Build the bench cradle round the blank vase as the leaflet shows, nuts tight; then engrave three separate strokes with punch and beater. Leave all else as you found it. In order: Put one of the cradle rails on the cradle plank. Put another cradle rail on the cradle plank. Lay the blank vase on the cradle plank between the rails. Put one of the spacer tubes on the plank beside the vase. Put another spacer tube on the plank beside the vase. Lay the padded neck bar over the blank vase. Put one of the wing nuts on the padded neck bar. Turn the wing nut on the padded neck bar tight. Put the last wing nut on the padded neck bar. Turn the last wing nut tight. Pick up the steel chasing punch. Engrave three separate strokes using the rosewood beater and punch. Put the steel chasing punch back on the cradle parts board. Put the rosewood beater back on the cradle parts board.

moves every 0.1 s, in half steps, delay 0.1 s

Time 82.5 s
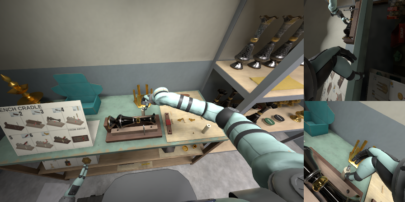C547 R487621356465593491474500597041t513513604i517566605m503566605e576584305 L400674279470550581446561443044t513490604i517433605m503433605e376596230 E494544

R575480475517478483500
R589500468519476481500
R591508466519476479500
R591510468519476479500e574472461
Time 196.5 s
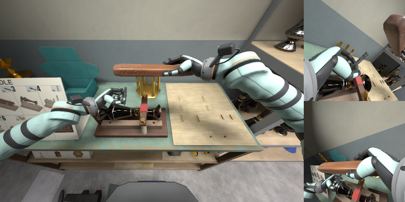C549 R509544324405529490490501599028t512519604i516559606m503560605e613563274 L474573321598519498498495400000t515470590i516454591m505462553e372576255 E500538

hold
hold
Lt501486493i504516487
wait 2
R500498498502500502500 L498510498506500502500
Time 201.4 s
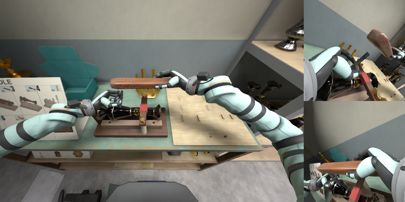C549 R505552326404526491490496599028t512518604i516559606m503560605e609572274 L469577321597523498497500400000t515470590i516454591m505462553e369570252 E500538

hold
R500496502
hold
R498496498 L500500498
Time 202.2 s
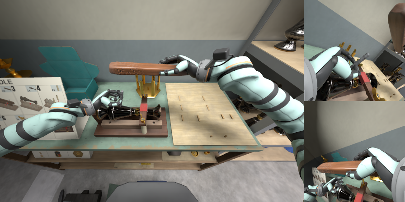C549 R506544325404526492490495599028t512518604i516559606m503560605e610566275 L469575321597523497498500400000t514470590i516454591m505462553e369570253 E500538

R496496494 L482500499
R496496496502502502500 L494504496
R498498498 L498506498
L498506498
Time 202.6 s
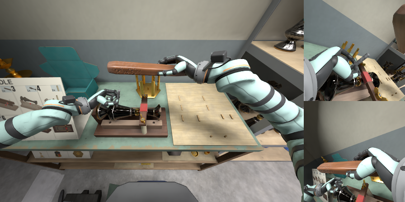C549 R505544325403524494492493599028t512518604i516559606m503560605e609569276 L466576321597526498499494400000t514470590i516454591m505462553e367563252 E500538

hold
hold
hold
hold
hold
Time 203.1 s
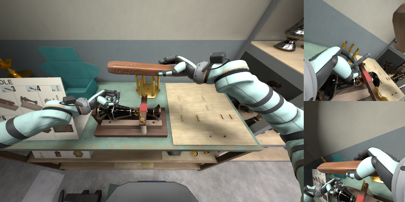C549 R505544325403524494492493599028t512518604i516559606m503560605e609569276 L466576321597526498499495400000t515470590i516454591m505462553e367563252 E500538

R454630502e455614482
R424722499
R482542497
R554328496
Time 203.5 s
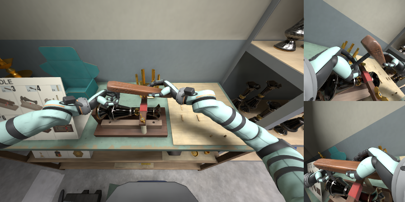C549 R496570325403523493492494599028t512518604i516559606m503560605e600589271 L466576321597526498499495400000t515470590i516454591m505462553e367563251 E500538

R552336492
R518434491
R502486498
hold
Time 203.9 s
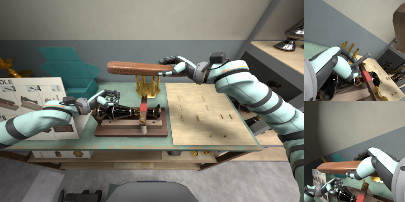C549 R505544325403524494492493599028t512518604i516559606m503559605e608570276 L466576321596526498499495400000t515470590i516454591m505462553e367563252 E500538

L498498500
L498476498
L498448498
L500432498500500500500
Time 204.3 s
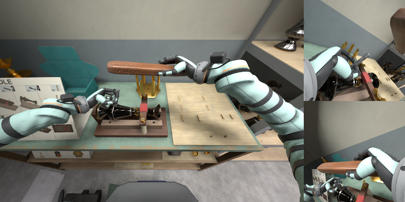C549 R505544325403524494492493599028t512518604i516559606m503559605e608570276 L465573321596526498499494400000t514470590i516454591m505462553e367561251 E500538

L504434496
L504460496
hold
L500496498
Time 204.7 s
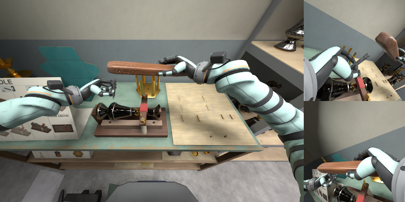C549 R505544325403524494492493599028t512518604i516559606m503559605e608570276 L466562321596526498499494400000t514470590i516454591m505462553e366553252 E500538

hold
R506494502500500504500
R531488529497500516500
R557482558493502528500
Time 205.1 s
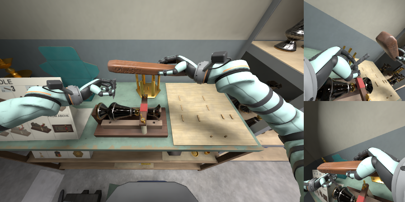C549 R506544326402521493492493599028t512518604i516559606m503559605e609570275 L466562321596526498499494400000t514470590i516454591m505462553e366552252 E500538

R571480569493504532500
R573482571493504532500
R573492569495506528500
R575506565497508522500
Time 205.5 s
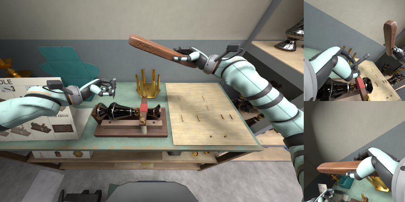C549 R521539342400498495495498600028t512518604i516559606m503559605e611572272 L466562321596526498499494400000t514470590i516454591m505462553e366552252 E500538

R575520561501510514500
R573532557502510506500
R570544549504512500500
R568552543506512494500
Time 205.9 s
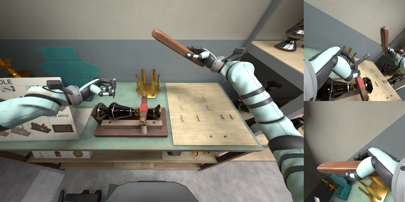C549 R538545357401489502502497600028t512518604i516559606m503559605e606582271 L466562321596526498499494400000t514470590i516454591m505462553e366552252 E500538

R566558539507514486500
R564564535507514482500
R559568531507514482500
R557570532507514480500i501478492m500492498
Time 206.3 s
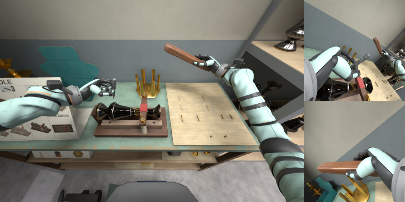C549 R552560367401499511511491599028t512518604i516559606m503559605e603588270 L466562321596526498499494400000t514470590i516454591m505462553e366552252 E500538

R553572530507512478500
R549574530505512476500
R545578530501510474500
R539580530497508474500
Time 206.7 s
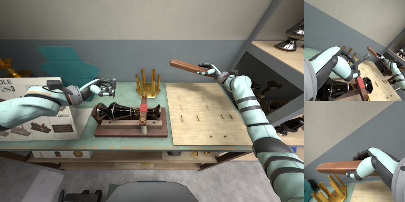C549 R564578375403516521518483597028t512518604i519558606m503560605e599591271 L466562321596526498499494400000t513470590i516454591m505462553e366552252 E500538

R527582531493506474500 Lt504485493
R515586529487504473500
R501586526481502471500
R493578522479500473500
